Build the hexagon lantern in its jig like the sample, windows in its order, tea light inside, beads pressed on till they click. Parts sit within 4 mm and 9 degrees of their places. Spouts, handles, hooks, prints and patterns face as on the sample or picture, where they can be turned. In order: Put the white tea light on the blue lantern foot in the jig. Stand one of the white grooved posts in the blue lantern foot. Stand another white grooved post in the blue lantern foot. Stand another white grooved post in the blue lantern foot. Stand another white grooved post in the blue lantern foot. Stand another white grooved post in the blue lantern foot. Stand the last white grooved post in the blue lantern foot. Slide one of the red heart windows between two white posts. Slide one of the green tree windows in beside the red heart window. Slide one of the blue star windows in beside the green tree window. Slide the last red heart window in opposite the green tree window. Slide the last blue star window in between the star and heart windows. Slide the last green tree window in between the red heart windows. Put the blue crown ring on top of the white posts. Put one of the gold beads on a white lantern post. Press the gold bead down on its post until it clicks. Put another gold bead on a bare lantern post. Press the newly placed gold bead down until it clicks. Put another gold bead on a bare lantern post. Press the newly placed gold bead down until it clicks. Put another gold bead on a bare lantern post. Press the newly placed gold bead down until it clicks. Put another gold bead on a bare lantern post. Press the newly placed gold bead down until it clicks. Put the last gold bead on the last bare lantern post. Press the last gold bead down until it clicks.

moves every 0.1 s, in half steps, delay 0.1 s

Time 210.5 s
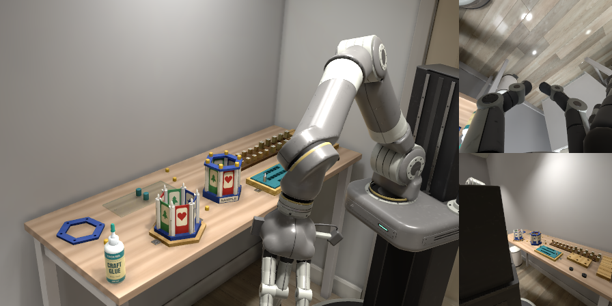C524 R535650414484598487511489401013t500481676i530624657m500517678r470624657e582559512

B500500568
B500500563
B500500556
B500500549
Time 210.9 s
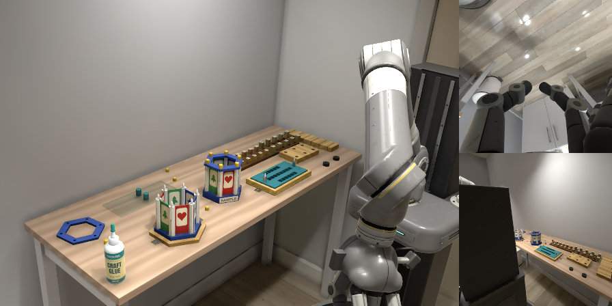C524 R561650398487598484528489405013t500481676i530624657m500517678r470624657e589559504

B500500541
R498500502 B500500534
B500500525
R496498500 B500500517
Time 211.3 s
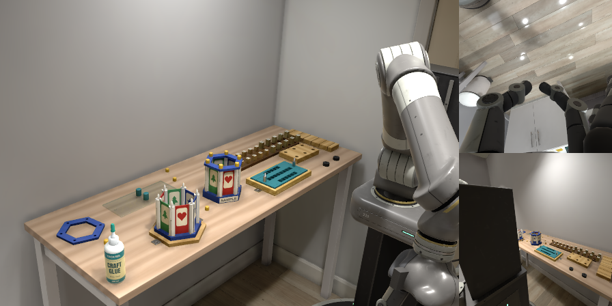C524 R581650390489598483540489409013t500481676i530624657m500517678r470624657e597558498

R496498500 B501500508
B506500502
B517500499
R498502498 B531500500
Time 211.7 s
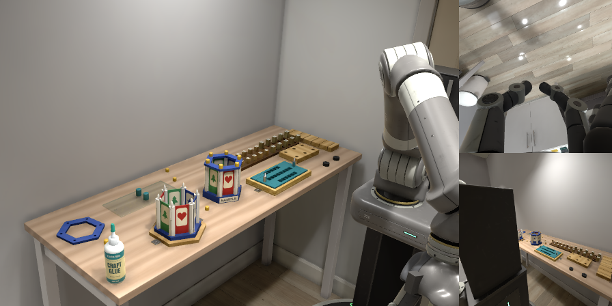C524 R583650388489598482542488410013t500481676i530624657m500517678r470624657e598558496

B543500500
B552500500
B557500500
B558500501
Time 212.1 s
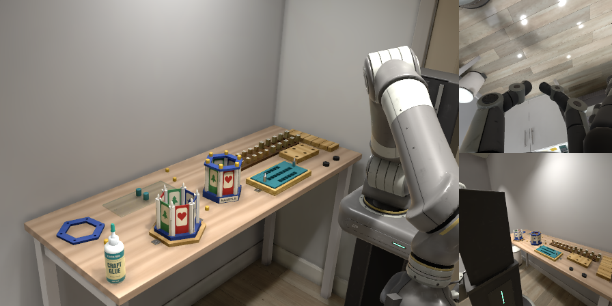C524 R570650373489598482542488410013t500481676i530624657m500517678r470624657e586558483

B554500501
B547500500
B535500500
B521500500
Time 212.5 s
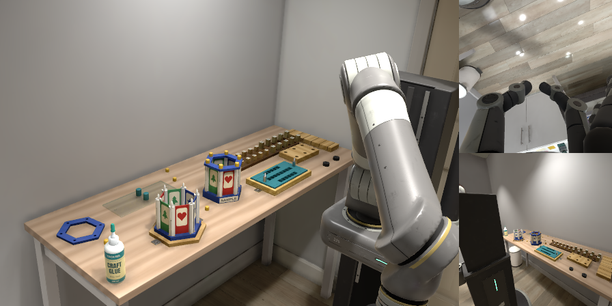C524 R554650356490598483542489410013t500481676i530624657m500517678r470624657e570559465

B508500499
B501500492
B499500481
R496500500 B499500468
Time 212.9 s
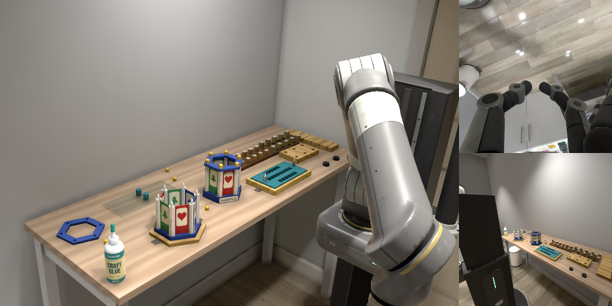C524 R550650354489598483540489409013t500481676i530624657m500517678r470624657e566559461

B500500457
R496500502 B500500448
B500500440
B500500433
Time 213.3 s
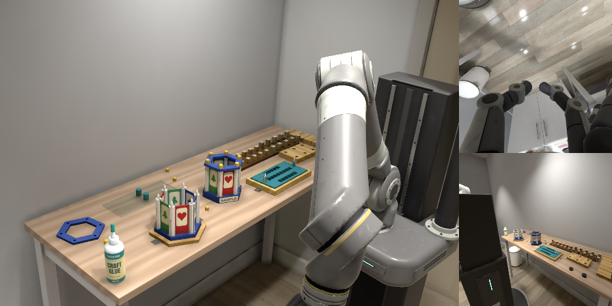C524 R527650364487598485527489404013t500481676i530624657m500517678r470624657e559558467

B500500428
R498498500500502500500 B500500425
R498498502 B500500424
B500500424
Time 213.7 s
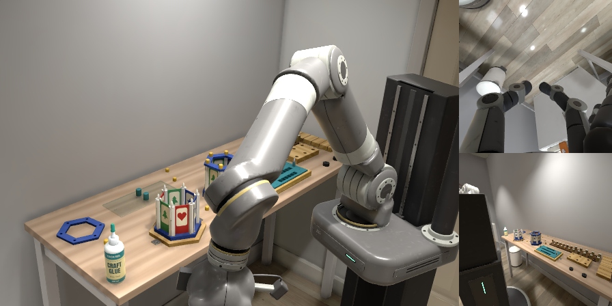C524 R493650386484598488505489401013t500481676i530624657m500517678r470624657e548559479

B500500426
B500500430
B500500436
R502500498 B500500444
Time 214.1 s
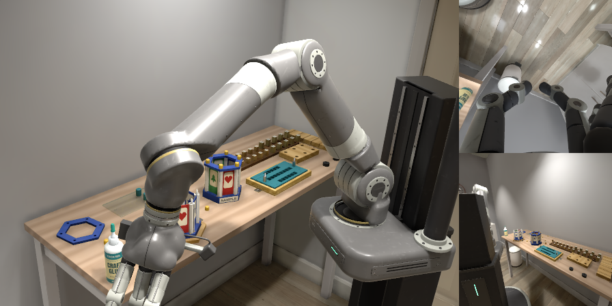C524 R466650415481598492483489402013t500481676i530624657m500517678r470624657e540558494

B500500453
B500500463
B500500474
R502500498 B500500486
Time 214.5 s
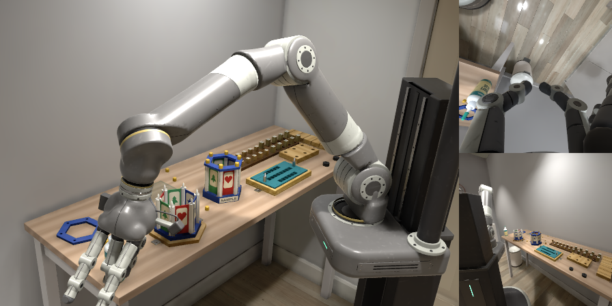C524 R453650435481598494470488405013t500481676i530624657m500517678r470624657e536559504

R504500496500498502500
hold
hold
hold
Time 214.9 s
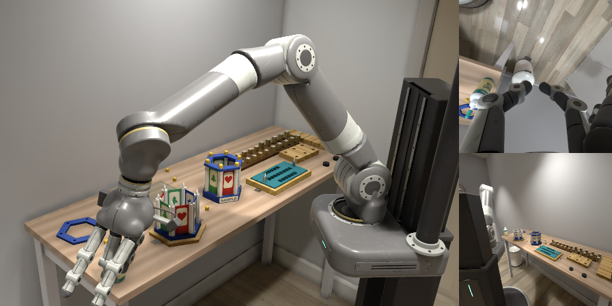C524 R452650437480598494469488406013t500481676i530624657m500517678r470624657e536558506

hold
Rt500491504m500509503
Rt500468508m500531507
Rt500443505m500553504
Rt500437497m500561497
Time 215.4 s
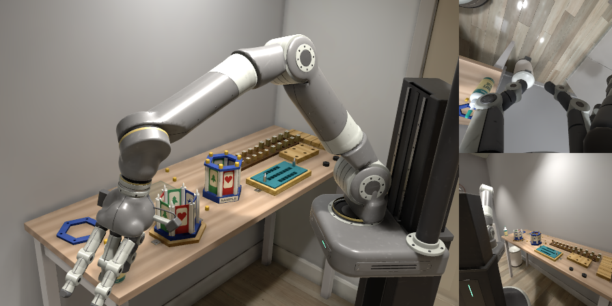C524 R452650437480598494469488406048t500464682i530624657m500536684r470624657e536558506

Rt500453493m500545493
hold
Rt500488495
Rt500495498
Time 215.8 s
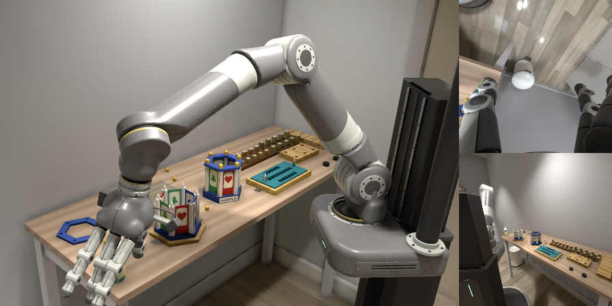C524 R452650437480598494469488406152t500411678i530624657m500589679r470624657e536558506

R500498500t500501499m500497500
R498482504t500511499m500489500
R493462511m500489499
R479450528t500509499m500490499
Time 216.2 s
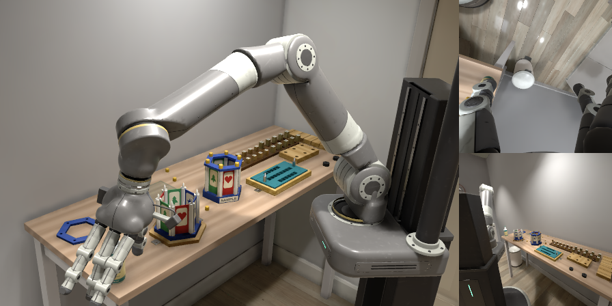C524 R452647437480598494469488406143t500415677i530624657m500582679r470624657e537558506

R465450550t500508499m500490499
R453460569t500507500m500488500
R448472580t500507500m500488500
R446486586502496498500t500507499m500487500
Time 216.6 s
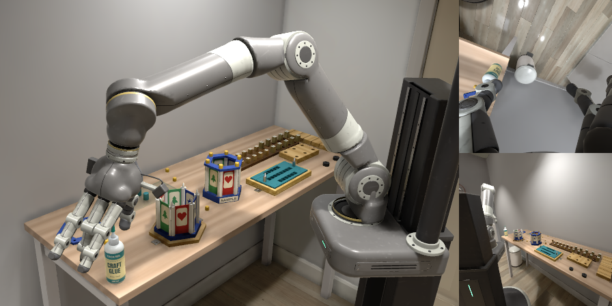C524 R442637452480598494469488406118t500426676i530624657m500567678r470624657e537557512

R445494588502490498500t500507499m500488500
R447500588504486498500t500507499m500487500
R449504588506484497500t500508500m500487500
R450510587506482495500t500509500m500488495
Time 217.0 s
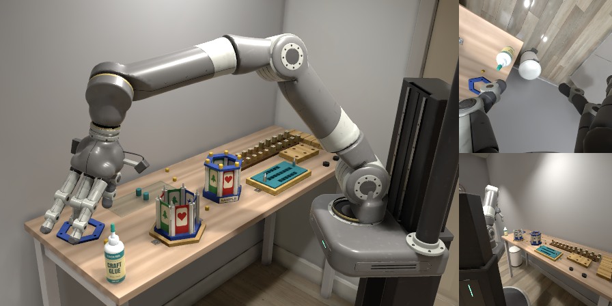C524 R432636469482598495477491403097t500433676i530624657m500553678r470624657e533560517

R451512589504480496500t500510500m500488489
R453516591506478495500t500510500m500487483
R455520589506476495500t500510500m500489487
R456526587506474495500t500510500m500490493
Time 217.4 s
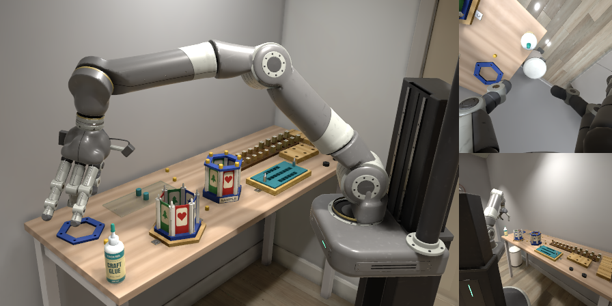C524 R421639488486599496493495400069t500443676i530624657m500536664r470624657e525566523

R459530591506474495500t500512493m500497498
R463538588505472493500t500512488m500496500
R466546584505470493500t500512485
R472556577505470493500t500512488
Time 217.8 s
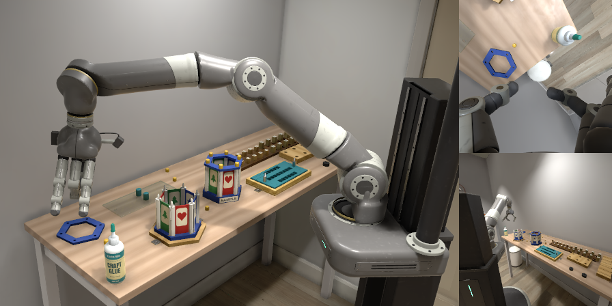C524 R413647508492600497515498401048t500458668i530624657m500529660r470624657e516577528

R475564573504472496500t500509493
R482576560504474496500t500504499m500499499
R487586550504476496500t500495505i500498502m500496499r500499501
R490592537504480496500t500497501i500501500m500499500r500500499e478550524
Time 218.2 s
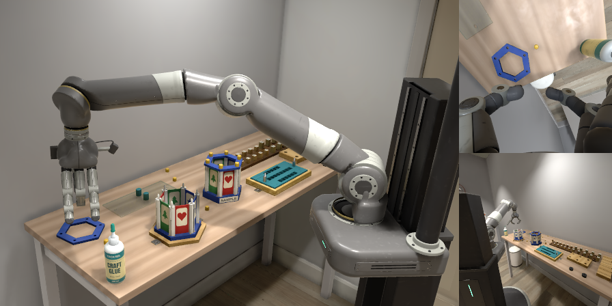C524 R408662523497600498535499406036t500468658i530624657m500527660r470624657e509589533

R495596527502484496500t500500498m500501500e482548522
R498598516502488498500t500500497i500499501m500499499r500500499
R499592510502492500500i500499500m500501500r500503497
R500570504500496500500t500503499
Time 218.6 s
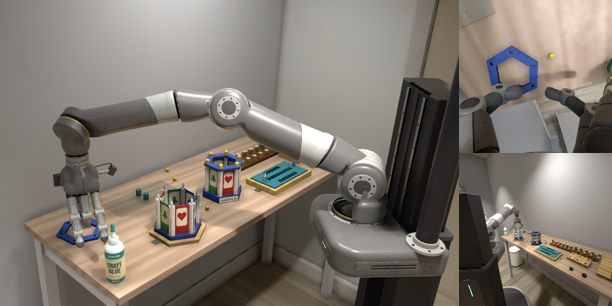C524 R407684528500600499546499411037t500466658i530624658m500526659r470619662e505599537

R500548502500498500500t500505499i500499501m500498500r500504496
R500522500500498500500t500507498i500497503m500494498r500501500
R500506498t500503500i500501500m500501500r500505496
Rm500503501r500505496
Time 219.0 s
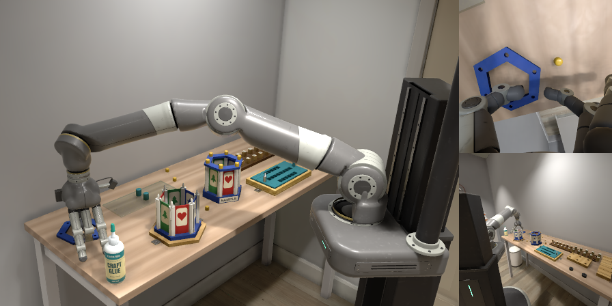C524 R407693529501600499548499412030t500470657i530622659m500523659r470619662e503604538

Rr500504496
R500500500r500502498
R500508502r500503498
R500518502r500505496
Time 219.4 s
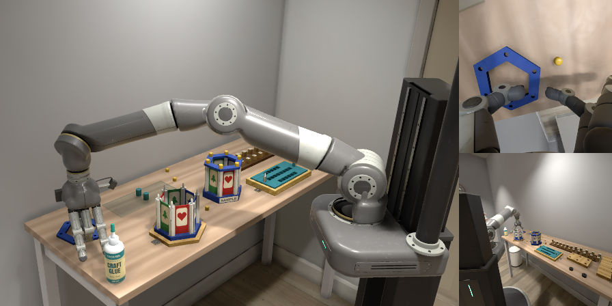C524 R407693528501600499548499412033t500470658i530625657m500527660r470622660e503604538

R500522502r500502498
R500518502
R500510500
hold
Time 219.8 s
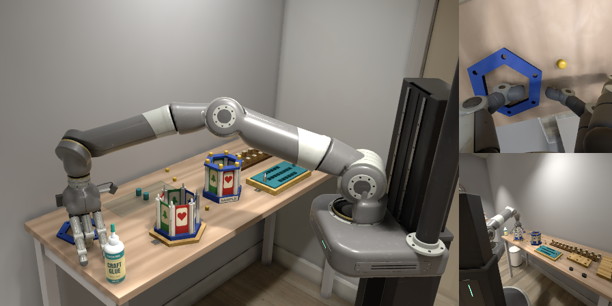C524 R407697529501600499548499412033t500470658i530625657m500527660r470625657e502606538

hold
Rt500505500m500495500
hold
Rm500495500
Rt500503500m500495500
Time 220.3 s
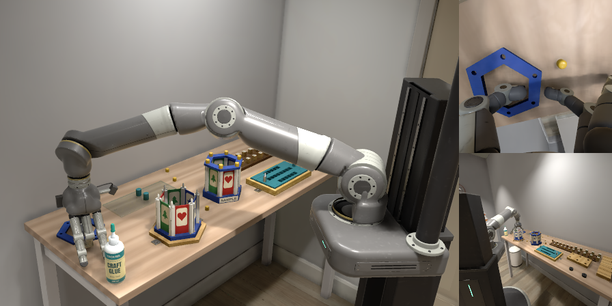C524 R407697529501600499548499412027t500473658i530625657m500524660r470625657e502606538

Rt500503500m500495500
Rt500503500m500495500
Rt500503500m500495500
Rt500504500m500495500
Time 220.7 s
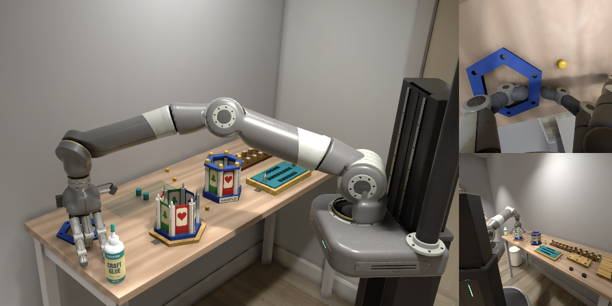C524 R407697529501600499548499412018t500477658i530625657m500518660r470625657e502606538

Rt500504500m500499500
Rt500500499m500498499
Rt500502498i500497502m500495497r500496504
Ri500496504r500493506
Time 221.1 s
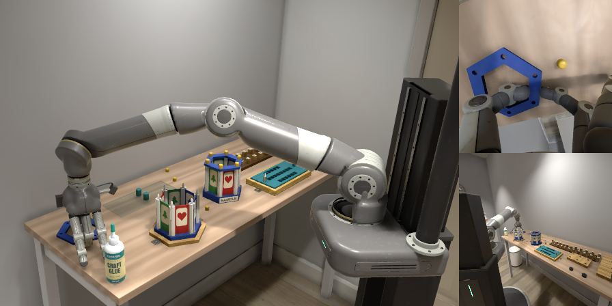C524 R407697529501600499548499412015t500478658i530625657m500517660r470625657e502606538

Rt500503499i500496504m500494498
Ri500498501
Ri500498502r500496503
Rt500503499r500496503
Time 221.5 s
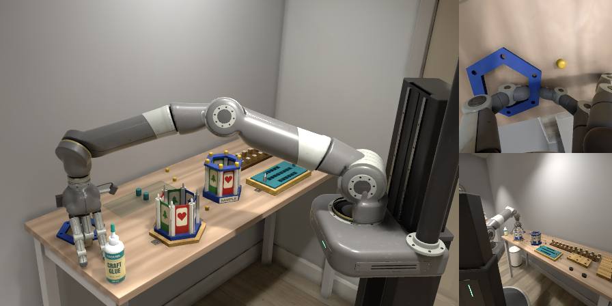C524 R407697529501600499548499412013t500479658i530617664m500515660r470618663e502606538

Rr500496503
R500498502
R500490502
R504472502500502500500
R514440503t500505498i500501499m500493497r500498502
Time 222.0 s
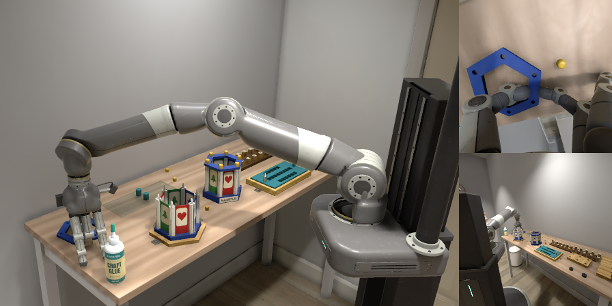C524 R407696529501600499548499412013t500479658i530616664m500515660r470614666e503605538

R531418505500504502500i500499500m500493497r500497502
R551410507500506500500t500507497i500499501m500492497
R567414507502506498500t500507496i500499500m500492496r500499500
R579420506502506498500t500508496i500501499m500491496r500497502e567404525
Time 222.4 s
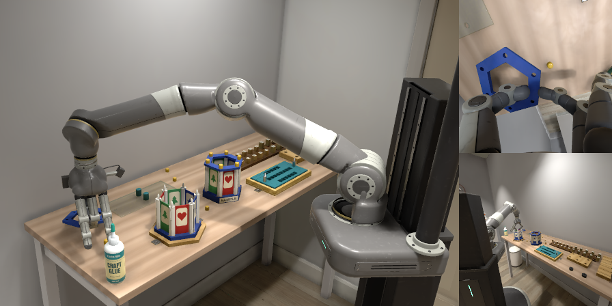C524 R413680530500600499545499411013t500478659i530612667m500514660r470611668e510590541

R587428503502506498500t500508495i500500499m500490495r500494504
R593436503500506498500i500501499m500489495r500493504
R597446500500506498500
R603454502500506498500t500509495i500502499m500488494r500495503
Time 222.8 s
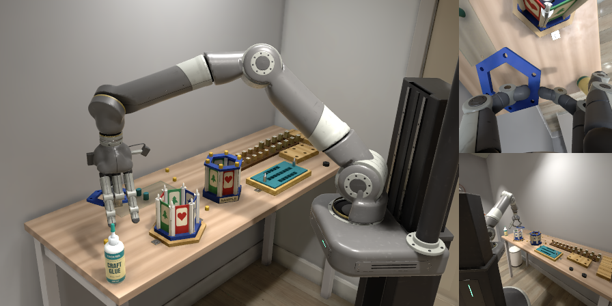C524 R432665531500600500541501409013t500478659i530607671m500514660r470606671e526569546

R607466501500506498500r500494503
R609478501500506498500
R609490503500506498500
R607506507500506500500i500499500r500496502
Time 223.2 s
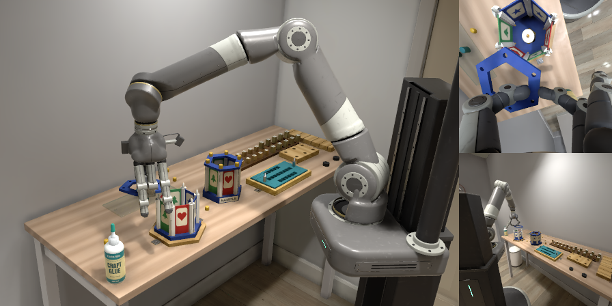C524 R455657531499600501536501407013t500478659i530608670m500514660r470599674e547553544

R591518509500506500500
R561524508500504498500
R531522505i500495503r500498501
R512512503i500493504
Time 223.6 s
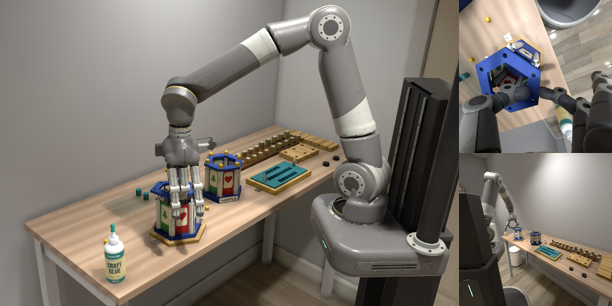C524 R474660533498600501533502406013t500479659i530607670m500515661r470596676e562545539

hold
R500500500
Ri500497501
hold
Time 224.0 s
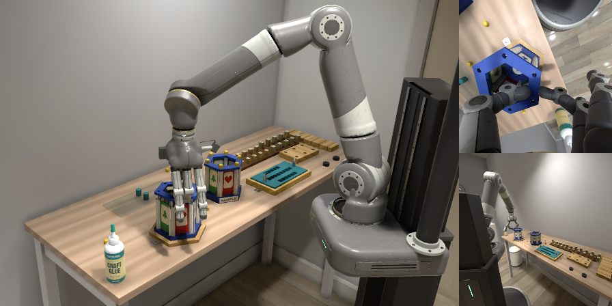C524 R476662533499600501533501405013t500479659i530600674m500515661r470595677e562545539

R500500498502502500500i500497501
R500500498508502501500i500496501
R498500498513502505500
R500502498510502503500
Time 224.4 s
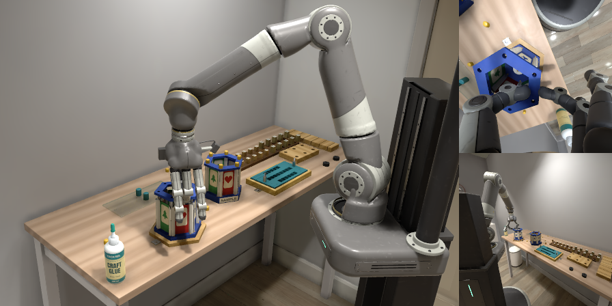C524 R475662533499600503532503405013t500479659i530596675m500515661r470595677e562545538

R500506500
R498510502
R500512500
R502514498
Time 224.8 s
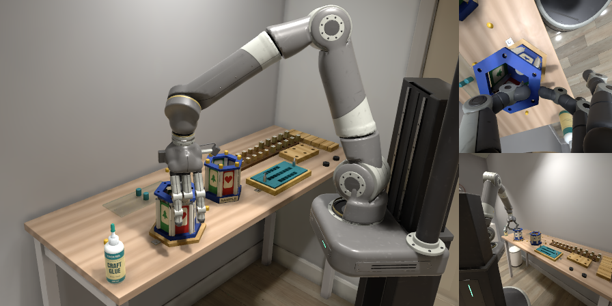C524 R475663533498600508531508405013t500479659i530594676m500515661r470595677e562545537

R500516500
R500514500
R500510500
R500504500500500502500
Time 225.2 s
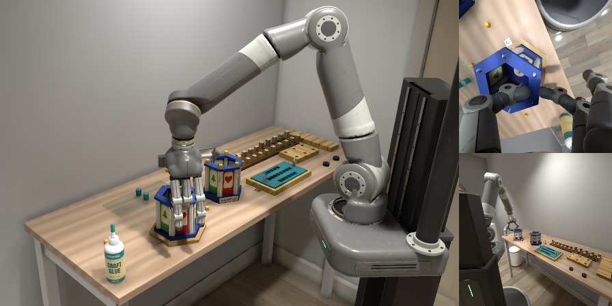C524 R475667533498600508531508405013t500479659i530594676m500515661r470595677e560546538

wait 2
R500502500
Rt500507496m500489494
Rt500503499m500496498
Rt500499500m500501500
Rt500498500m500502500
Rt500496500m500504500
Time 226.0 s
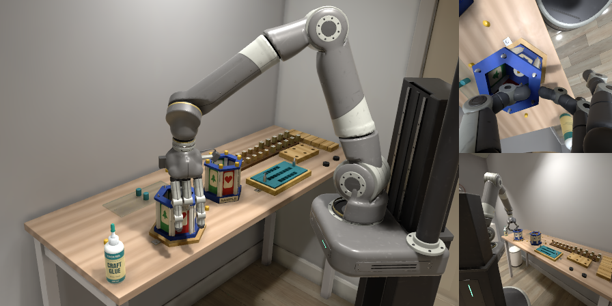C524 R475667533497600508531508405013t500479659i530594676m500515661r470595677e560545538

Rt500495500m500505500
Rt500490500i500513494m500512500r500513493
Rt500494499i500517491m500510499r500517491
Ri500520488m500507499r500517490
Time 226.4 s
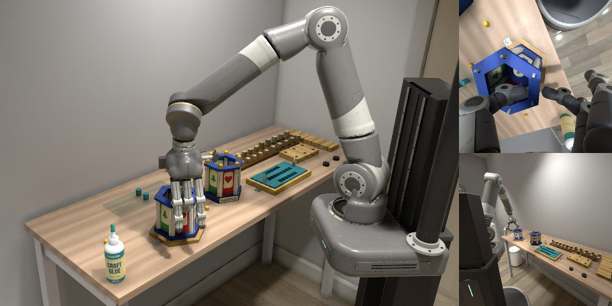C524 R475667533497600508531508405028t500472659i530601673m500524661r470601674e560545538

Ri500517488r500515489
Ri500512491r500512491
Ri500508493r500510492
Ri500505496r500506495
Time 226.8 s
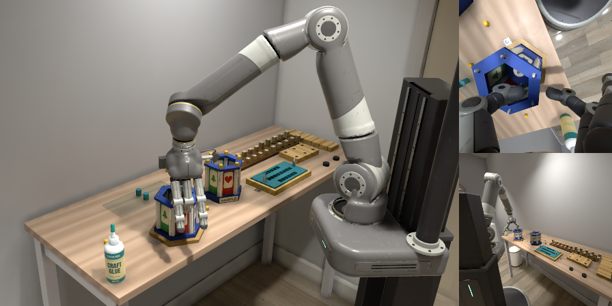C524 R475667533497600508531508405035t500470657i530621660m500528660r470621661e560545538

Rm500499500
Rr500503497
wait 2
R500480500t500505500m500495500r500502498
R498464498
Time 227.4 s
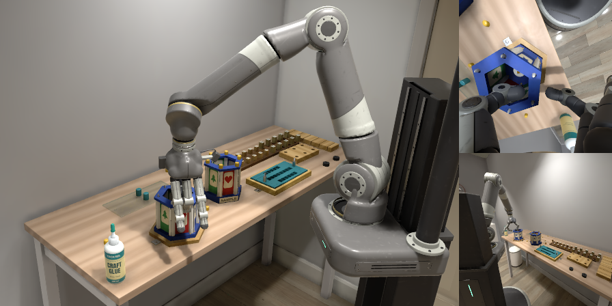C524 R475667533497600508531508405034t500470658i530625657m500527660r470622659e560545538

R485466493500494498500m500495500
R465482487500488498500t500503500r500503497
R436498480498482498500t500503500
R415510474496476496500t500499499i500499501m500498499r500503497
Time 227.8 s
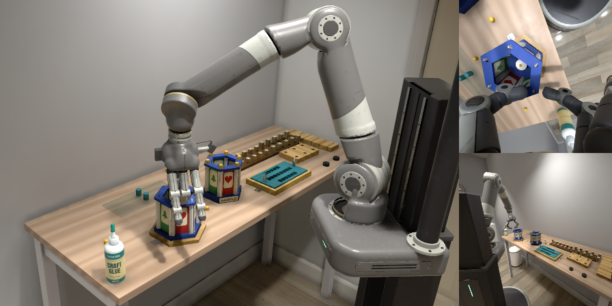C524 R470661531497600507537508407024t500475658i530625657m500522660r470621660e556547539

R407524475496472496500t500502499i500495504m500494498r500501499e409556535
R407538479496470498500t500500499i500499500m500499500r500504497
R410548485496470498500t500503499i500498502m500496498r500502498
R415558490496472500500t500501501i500503497m500503501r500504496
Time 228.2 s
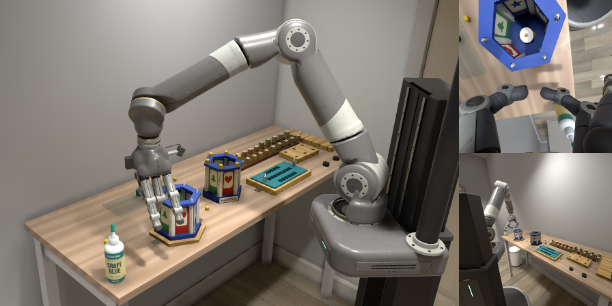C524 R452665526499600504554504416019t500476657i530621660m500518659r470620661e541557545

R417566496496472500500i500502498
R422566500496472500500
R426568503498476500500
R432566507498480502500
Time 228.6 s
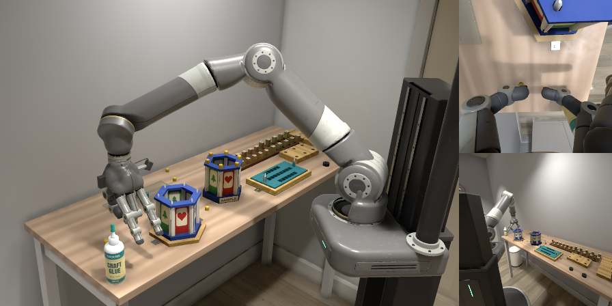C524 R434679525501600501571500429021t500476658i530624657m500521660r470624657e522574547

R452554505498484502500
R474538505498490502500
R488518503
hold
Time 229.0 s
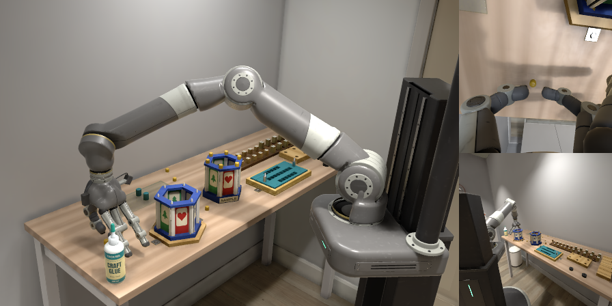C524 R423691526502600499579498438021t500476658i530624657m500521660r470624657e513588546

hold
hold
hold
hold
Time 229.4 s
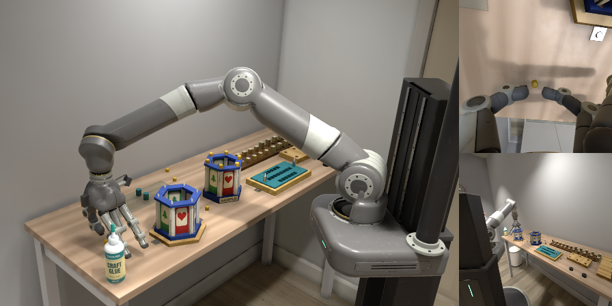C524 R423692526501600499579499438021t500476658i530624657m500521660r470624657e512588546

R500500502
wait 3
R500508500500498500500
R500518500
R500522500
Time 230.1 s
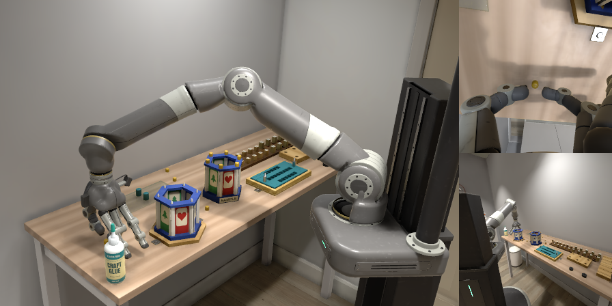C524 R423692526500600499579499439021t500476658i530624657m500521660r470624657e512588547

R502518500
R502510500
hold
hold
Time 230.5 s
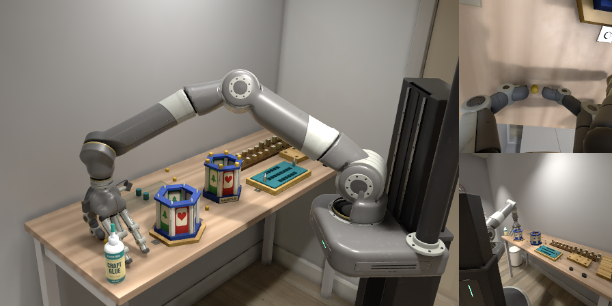C524 R423696526501600499579499439021t500476658i530624657m500521660r470624657e512590547

Rt500506500m500496500
hold
Rm500495500
Rt500504500m500495500
Rt500503500m500496500
